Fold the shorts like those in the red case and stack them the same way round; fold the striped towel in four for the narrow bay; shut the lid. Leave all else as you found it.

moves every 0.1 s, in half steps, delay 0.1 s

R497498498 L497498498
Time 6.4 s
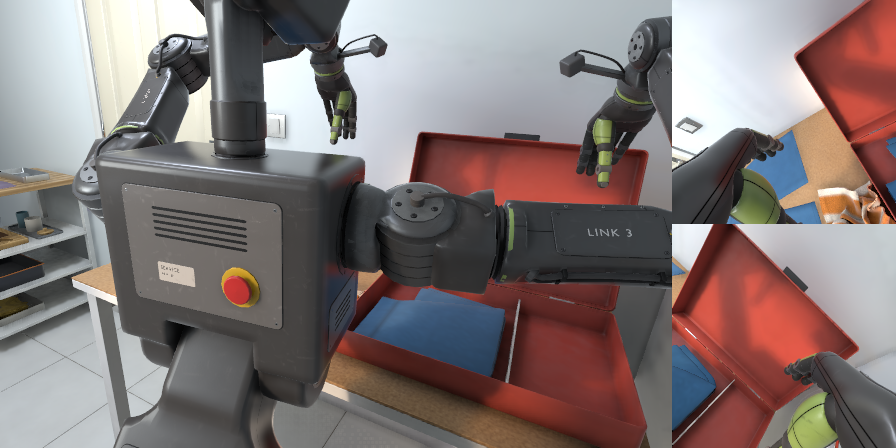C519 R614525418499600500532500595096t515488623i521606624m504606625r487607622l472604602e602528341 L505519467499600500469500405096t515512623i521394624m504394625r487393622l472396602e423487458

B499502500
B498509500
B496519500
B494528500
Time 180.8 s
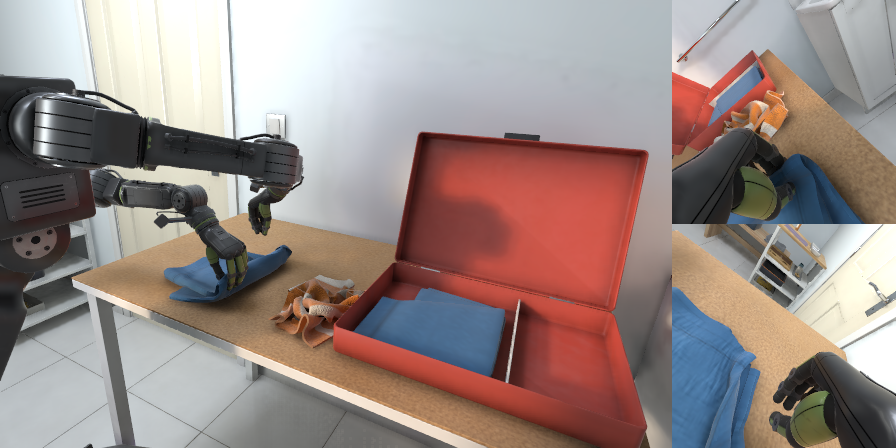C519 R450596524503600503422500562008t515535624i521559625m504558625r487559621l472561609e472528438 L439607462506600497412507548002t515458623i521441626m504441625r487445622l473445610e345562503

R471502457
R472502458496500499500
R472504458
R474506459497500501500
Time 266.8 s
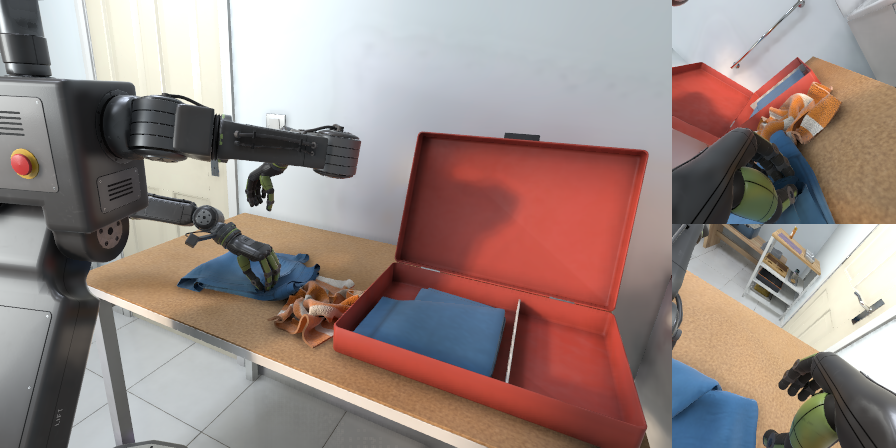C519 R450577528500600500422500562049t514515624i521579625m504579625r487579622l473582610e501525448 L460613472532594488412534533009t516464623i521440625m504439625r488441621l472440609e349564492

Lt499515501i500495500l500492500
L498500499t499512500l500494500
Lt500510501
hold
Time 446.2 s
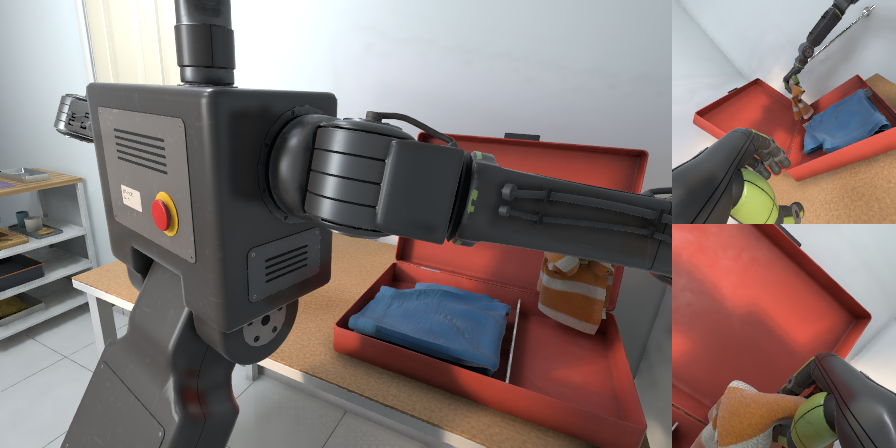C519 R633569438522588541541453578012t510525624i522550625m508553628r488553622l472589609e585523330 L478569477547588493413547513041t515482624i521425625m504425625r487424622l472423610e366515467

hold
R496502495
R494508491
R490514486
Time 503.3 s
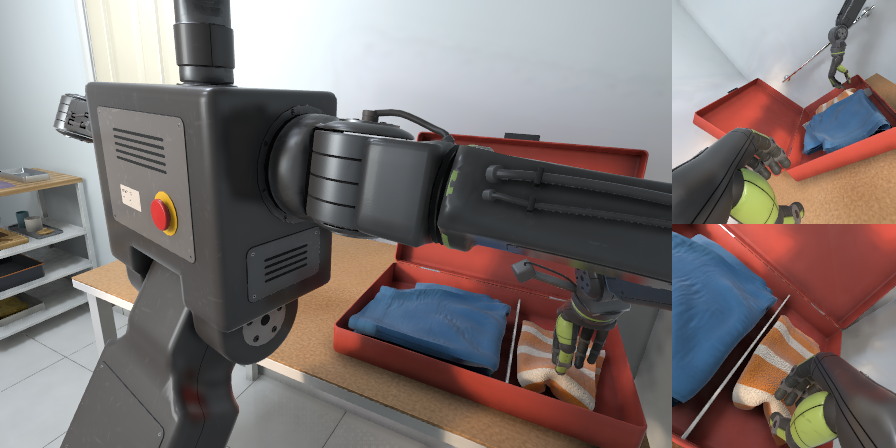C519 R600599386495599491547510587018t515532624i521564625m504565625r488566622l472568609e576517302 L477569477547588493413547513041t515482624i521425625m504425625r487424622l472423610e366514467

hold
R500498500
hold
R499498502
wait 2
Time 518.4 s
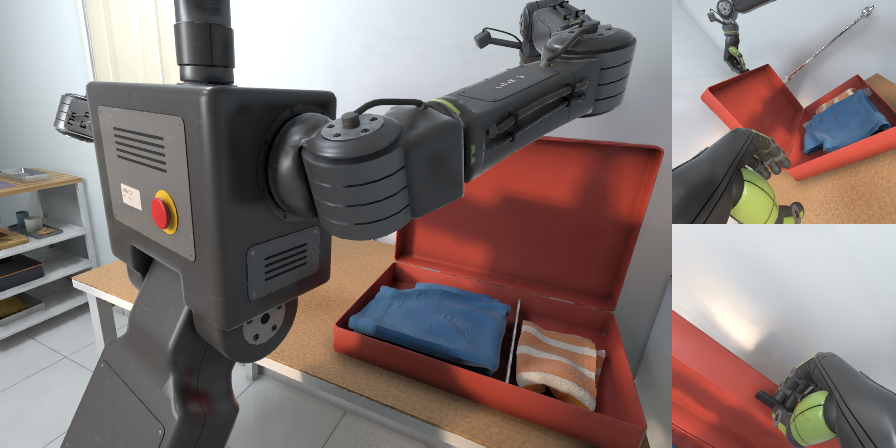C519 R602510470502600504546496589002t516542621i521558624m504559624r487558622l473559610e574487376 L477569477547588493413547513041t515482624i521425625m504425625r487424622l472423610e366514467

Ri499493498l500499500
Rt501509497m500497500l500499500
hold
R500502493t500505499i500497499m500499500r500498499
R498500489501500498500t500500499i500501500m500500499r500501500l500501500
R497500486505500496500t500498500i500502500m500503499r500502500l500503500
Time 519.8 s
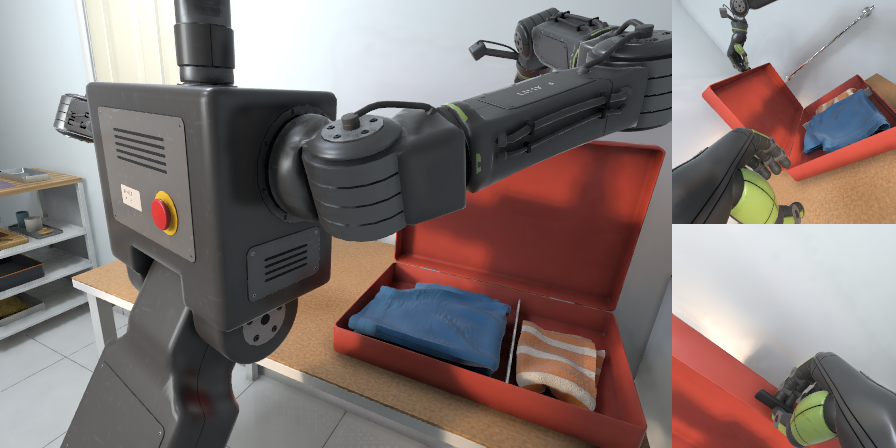C519 R600511467511597520545477586004t516541622i521558624m504561624r487559622l473560609e580489363 L477569477547588493413547513041t515482624i521425625m504425625r487424622l472423610e366514467

Ri500493498m500498500r501496498l500498500
Rr501495498
Rm500498500
Rt501510497r500497499
Rl500499500
Rt501511496i499493498m500498499
R498496496r501496499
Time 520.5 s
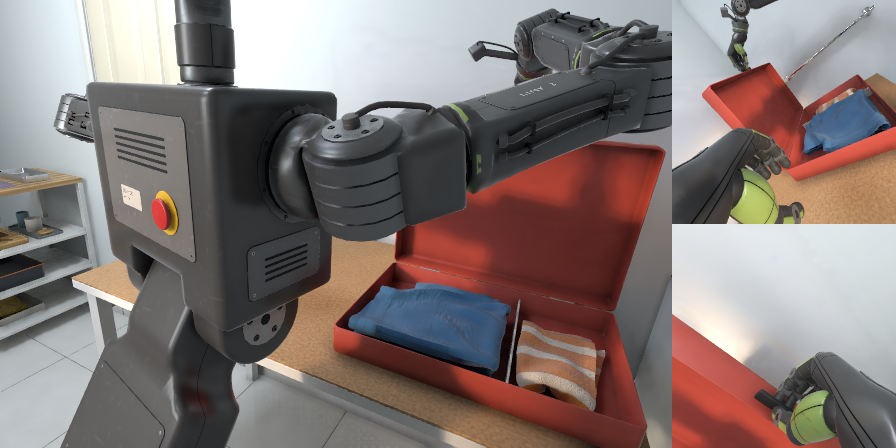C519 R600511467512597522545475586002t516541623i521558625m504559624r487558622l473557609e581490362 L477569477547588493413547513041t515482624i521425625m504425625r487424622l472423610e366514467

Ri499492497l500499500
Rt501511496
R499496497
Rr500496498
R498496496
R494496491
R492496483504500498500
R486498474508500495500
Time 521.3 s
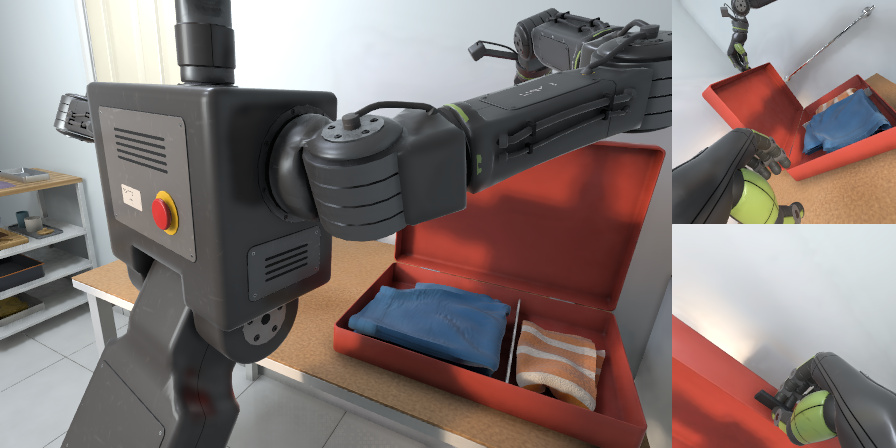C519 R600510466512597522545476586002t515541623i520557625m504558624r487558622l473556609e581490361 L477569477547588493413547513041t515482624i521425625m504425625r487424622l472423610e366514467

R481498464510500495500
R476500456513500494500
R474502452513500494500
R473504449514500493500
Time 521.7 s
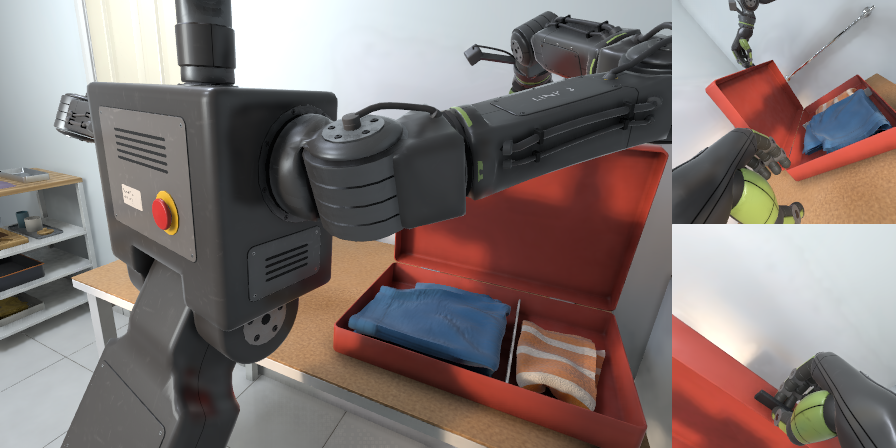C519 R597511460515595529544468584002t515541623i520557625m504558624r487558622l473556609e583492351 L477569477547588493413547513041t515482624i521425625m504425625r487424622l472423610e366514467

R472506451514500493500e506514437
R472508451514500493500
R472508451514500493500
R474510452513500494500
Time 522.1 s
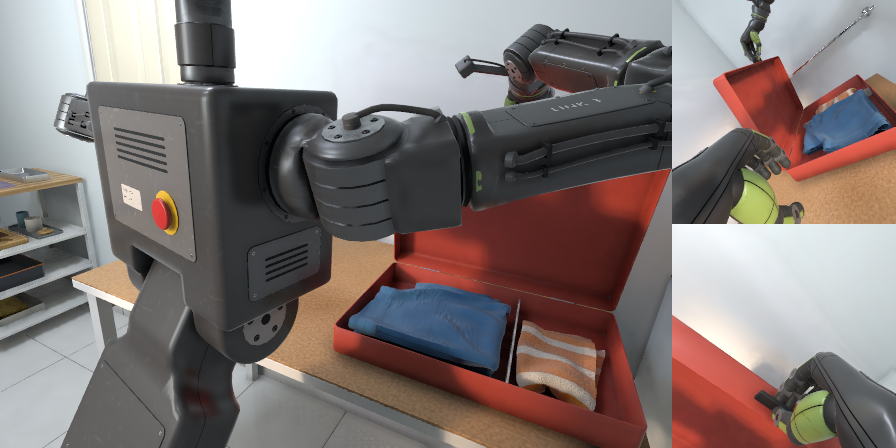C519 R591513450521590539541456580002t515541623i520557625m504558624r487558622l473556609e585495338 L477569477547588493413547513041t515482624i521425625m504425625r487424622l472423610e366514467

R473510454513500494500
R475510458512500493500
R478510464510500495500
R483506475508500495500i500493498
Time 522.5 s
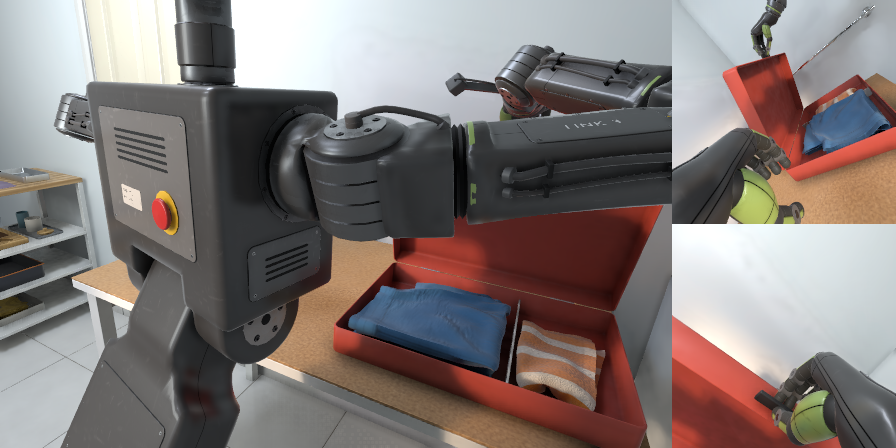C519 R587516441525585547539447575002t515541623i520557625m504558624r487558622l473556609e584501326 L478569477546588493413547513041t515482624i521425625m504425625r487424622l472423610e366514467

R488502482507500497500
R491498492503500499500
R495496497t502513495m500498500r501497499
Ri500492497
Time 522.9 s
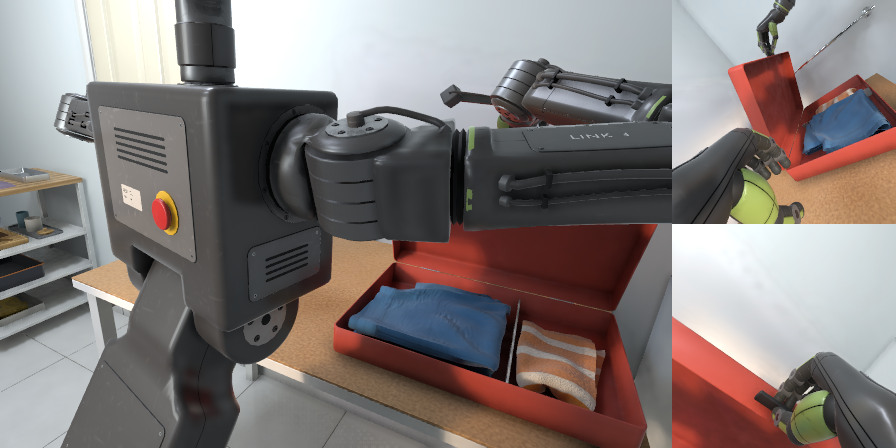C519 R585517437527582551538442572002t515541623i520557625m504558624r487558622l473556609e583504322 L478569477546588493413547513041t515482624i521425625m504425625r487424622l472423610e366514467

Rl500499500
hold
R497496501t503513495m500498499
R501496503 B498500500
R501496506 B496500500
R503496507 B494500500
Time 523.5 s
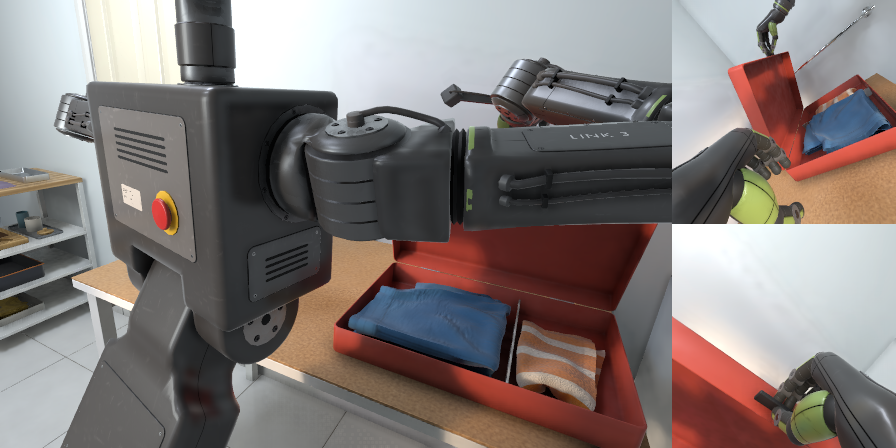C519 R585517437527582551538442572002t516541623i521557625m504558624r488558622l473556609e583504322 L478569476546588493413547513041t515482624i521425625m504425625r487424622l472423610e366514467

R505496508 B493500500
R507496512 B492500500
R508496513 B491500500
R511496517 B489500500
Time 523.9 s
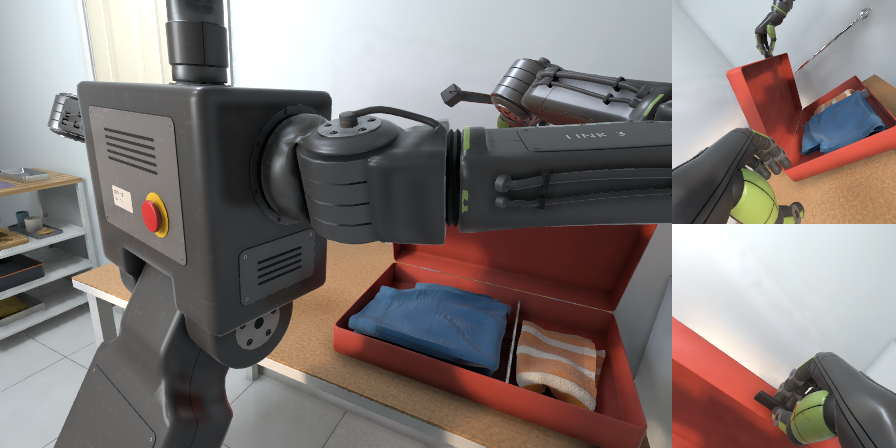C519 R585517437527582551538443573002t516541623i521557625m504558624r488558622l473556609e582504321 L476569474546588493413547513041t515482624i521425625m504425625r487424622l472423610e364514465

R512496518e502492518 B488500500
R512496518e502490518 B487500500
R513496520 B487500500
R515496522 B486500500
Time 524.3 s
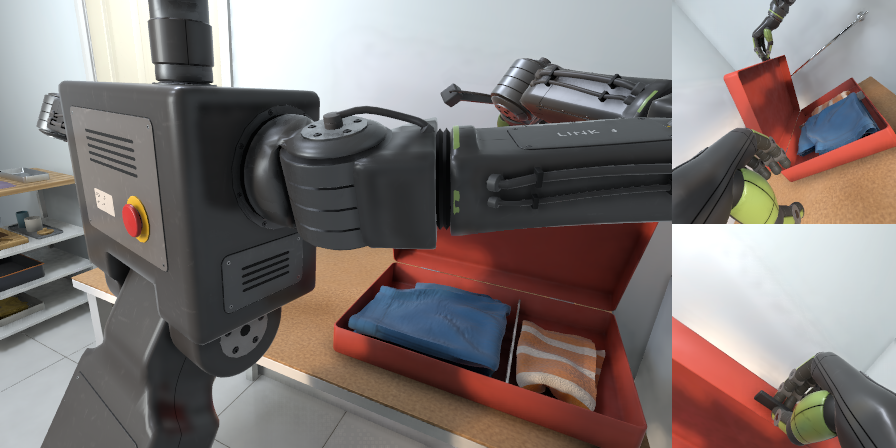C519 R585517437526582551538443573002t515541623i521557625m504558624r488558622l473556609e579502321 L472569470546588493413547513041t515482624i521425625m504425625r487424622l472423610e360514461

R516496523 B485500500
R518496524 B484500500
R517496525 B484500500
R517496525 B483500500
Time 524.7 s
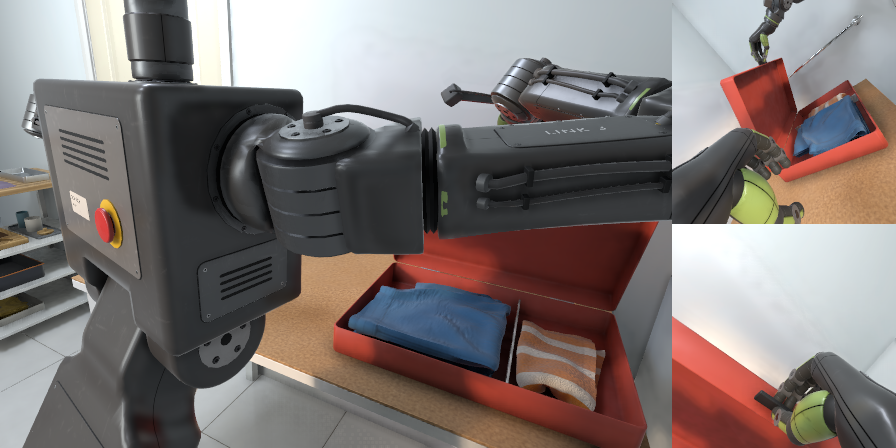C519 R585517437527582551538443573002t516541623i521557625m504558624r488558622l473556609e576502320 L468569465546588493413547513041t515482624i521425625m504425625r487424622l472423610e356514456

R517498525 B483500500
R517498525 B483500500
R517496525 B484500500
R519496526 B484500500
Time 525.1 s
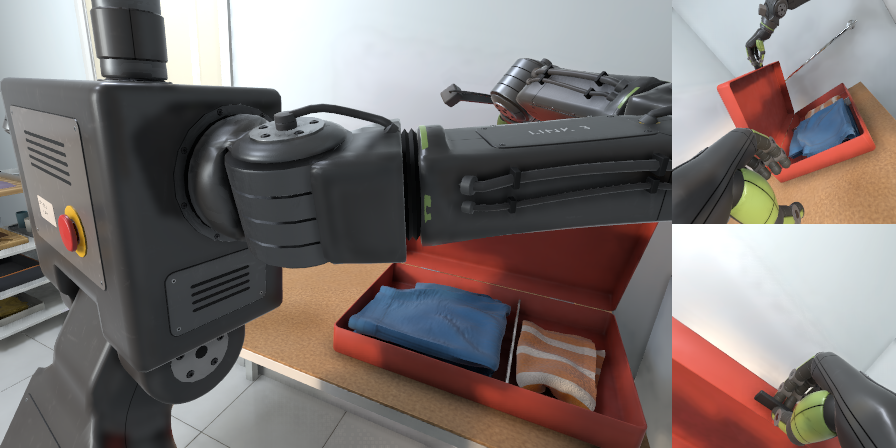C519 R585517437527582551538443572002t515541623i521557625m504558624r488558622l473556609e571502319 L463569460546588493413547513041t515482624i521425625m504425625r487424622l472423610e352514451

R517496525 B484500500
R515498524e499492523 B484500500
R515498522 B485500500
R513496520 B486500500
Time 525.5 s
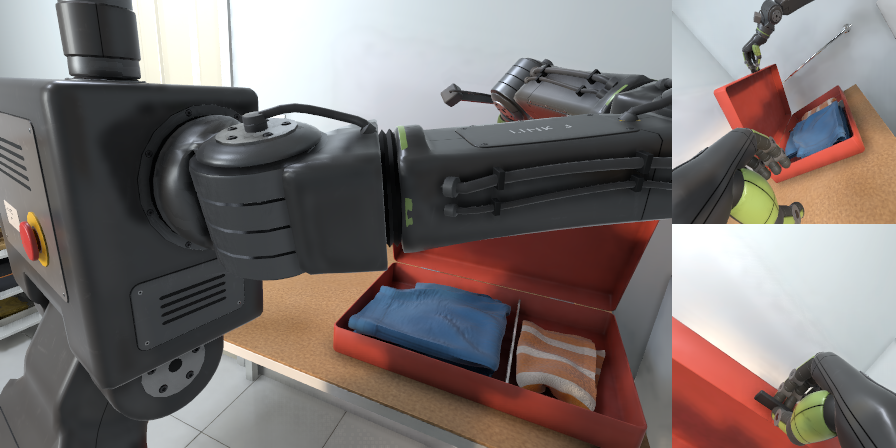C519 R585517437527582551538443572002t515541623i521557625m504558624r488558622l473556609e567501319 L459569455546588493413547513041t515482624i521425625m504425625r487424622l472423610e347514445

R513496520 B487500500
R511496519 B488500500
R510498518 B490500500
R507498514 B491500500
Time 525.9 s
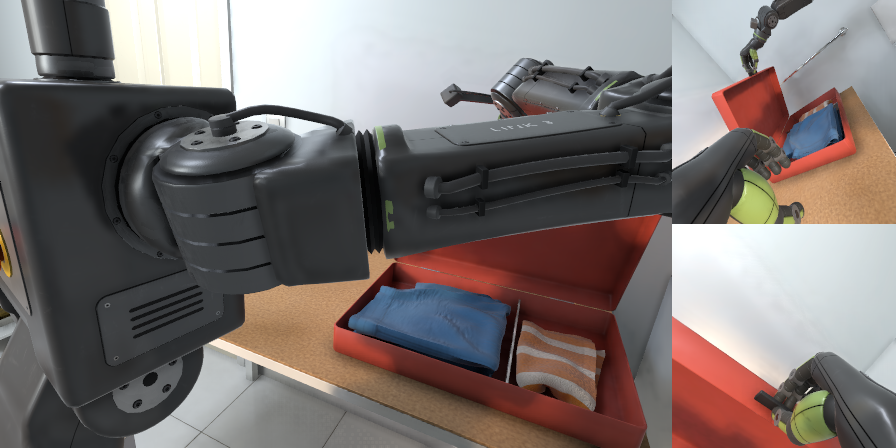C519 R585517437527582551538443572002t515541623i521557625m504558624r488558622l473556609e563501319 L455569450546588493413547513041t515482624i521425625m504425625r487424622l472423610e343514441

R506498513 B491500500
R504498512 B493500500
R502496508 B494500500
R500496507 B496500500
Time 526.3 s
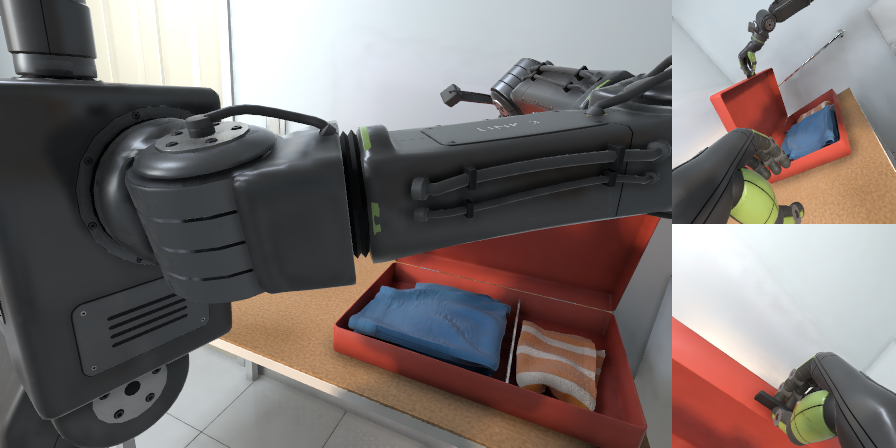C519 R585517437527582551538442572002t515541623i521557625m504558624r488558622l473556609e560501319 L453569448546588493413547513041t515482624i521425625m504425625r487424622l472423610e341514438

R499496504 B497500500
hold
hold
hold
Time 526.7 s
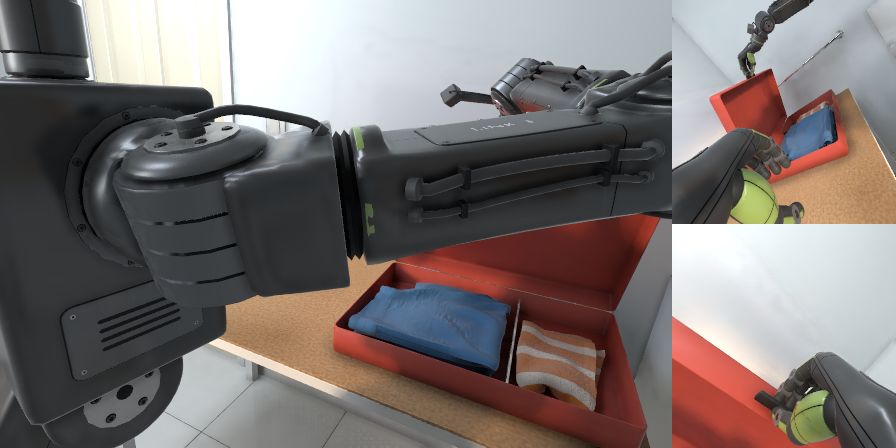C519 R585517437527582551538442572002t515541623i521557625m504558624r488558622l473556609e560501319 L452569446546588493413547513041t515482624i521425625m504425625r487424622l472423610e340514437

R495500492503500499500
R490504486504500498500
R486508477507500497500
R482514469509500497500t504514495m501498499r499498499
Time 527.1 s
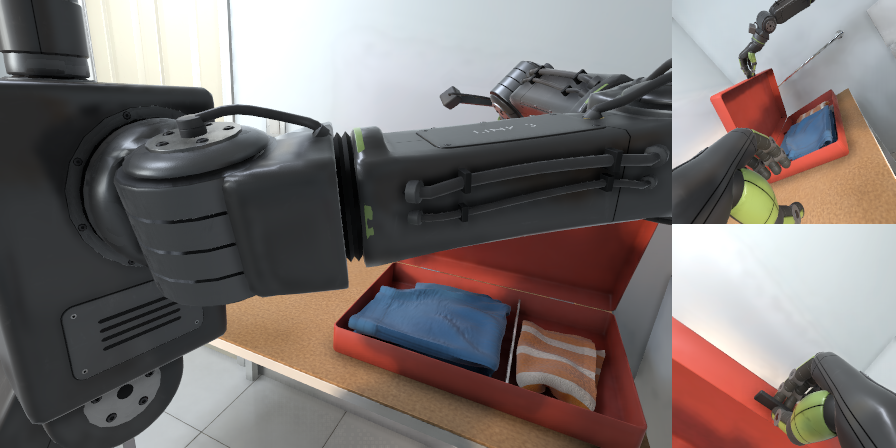C519 R584518436528581552538441572002t515541623i521557625m504558624r488558622l473556609e560502317 L452569446546588493413547513041t515482624i521425625m504425625r487424622l472423610e340514437

R477518461512500493500
R475522458514500493500
R475524458516498494500
R475526458514498493500
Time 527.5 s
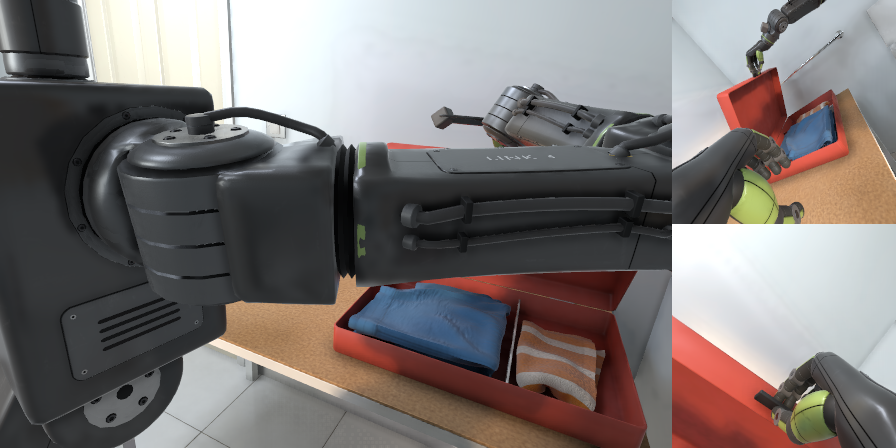C519 R581522428531575558535434566001t516541623i521557625m505558624r486558622l473556609e561509308 L452569446546588493413547513041t515482624i521425625m504425625r487424622l472423610e340514437

R474528459514500493500
R474528459516500494500
R476530460516500494500e490530460
R475530462514500493500e489528462
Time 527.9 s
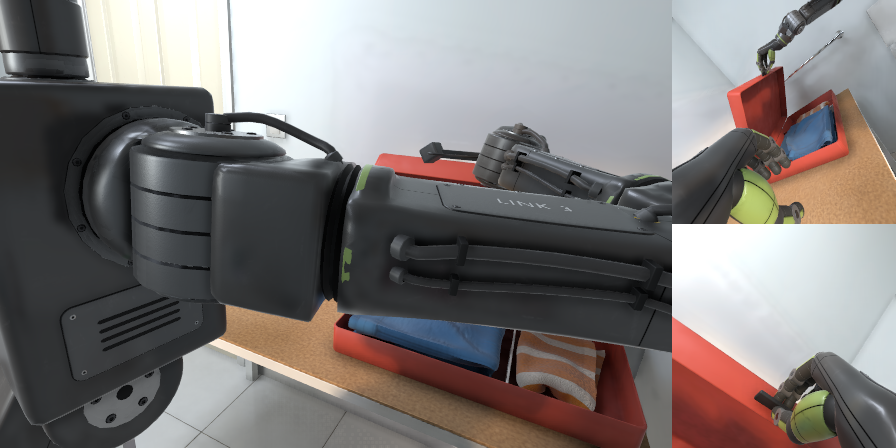C519 R576528420535566566531425559001t516541623i521557625m505558624r486558622l473556609e560518298 L452569446546588493413547513041t515482624i521425625m504425625r487424622l472423610e340514437

R475532462514500493500
R476534463513500494500
R476534463513500494500
R477536466513500494500
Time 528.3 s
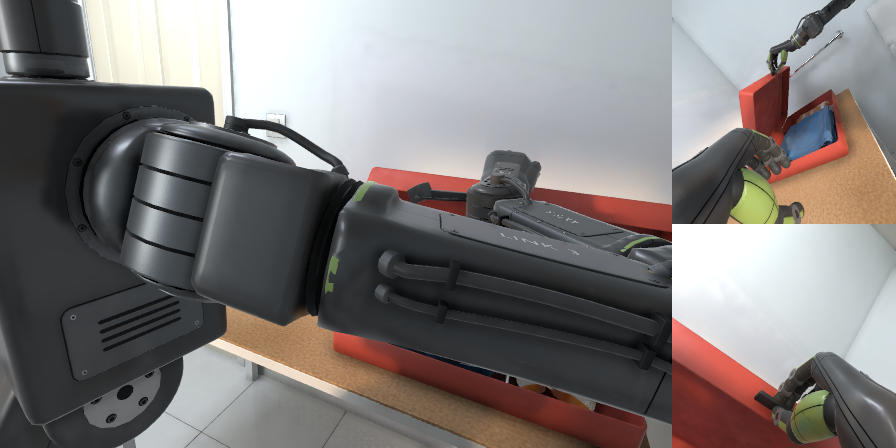C519 R572535412538557573526418551002t516541623i521557625m505558624r486558622l473556609e557525289 L452569446546588493413547513041t515482624i521425625m504425625r487424622l472423610e340514437

R479536467513500494500
R478536469513500494500
R478540469513500494500
R479540470512500493500
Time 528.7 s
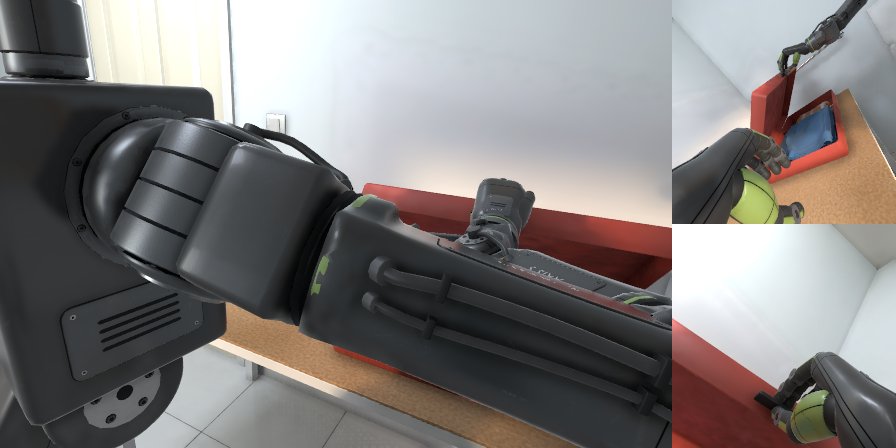C519 R568543405541548578522412543002t516541623i521557625m505558624r486558622l473556609e554530283 L452569446546588493413547513041t515482624i521425625m504425625r487424622l472423610e340514437

R480538472510500495500
R482536476510500495500
R483534479510500495500
R484532480509500497500
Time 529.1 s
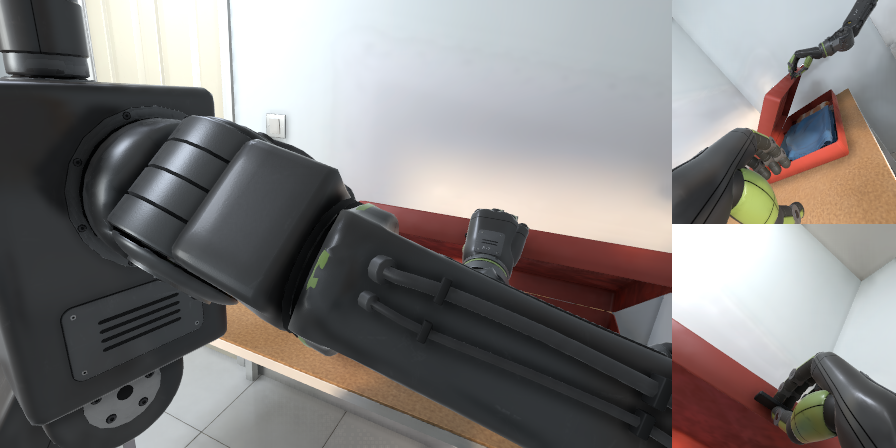C519 R565552399543540581518408535002t516541623i521557625m505558624r486558622l473556609e552533280 L452569446546588493413547513041t515482624i521425625m504425625r487424622l472423610e340514437

R487524487507500497500e499508504
R489514491504500498500
R491504496
hold
